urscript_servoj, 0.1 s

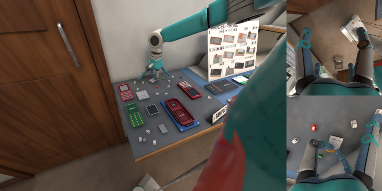R joints 38 59 -59 70 74 -64 46, 459 -470 818, 2 -1 -100, 87 -48 3, 8, tips 0 -11 111, 94 0 110, 0 10 111, -95 0 110. L joints 85 54 -58 99 -81 104 -25, 452 199 1199, 0 0 -100, 0 -100 0, 126, tips 0 73 123, 73 0 123, 0 -73 123, -73 0 123. Torso joints 564. Base. Head -45 43. Camera 135 -59 1163, 52 -52 -68, -71 -71 0
servoj([0.6636, 1.0262, -1.0329, 1.2243, 1.2878, -1.1097, 0.8102]) # right
rq_move(240) # right
set_thumb([0.000, -0.011, 0.111]) # right
set_index([0.094, 0.000, 0.110]) # right
set_middle([0.000, 0.010, 0.111]) # right
set_ring([-0.095, 0.000, 0.110]) # right
servoj([1.4815, 0.9421, -1.0126, 1.7346, -1.4172, 1.8100, -0.4426]) # left
rq_move(0) # left
set_thumb([0.000, 0.073, 0.123]) # left
set_index([0.073, 0.000, 0.123]) # left
set_middle([0.000, -0.073, 0.123]) # left
set_ring([-0.073, 0.000, 0.123]) # left
set_torso([0.564])
set_base([0.000, 0.000, 0.0000])
set_head([-0.7844, 0.7510])

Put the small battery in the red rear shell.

servoj([0.6554, 1.0028, -1.0362, 1.1902, 1.2809, -1.0906, 0.7963]) # right
set_index([0.097, 0.000, 0.107]) # right
set_middle([0.000, 0.011, 0.111]) # right
set_ring([-0.097, 0.000, 0.108]) # right
set_base([0.000, 0.000, -0.0001])
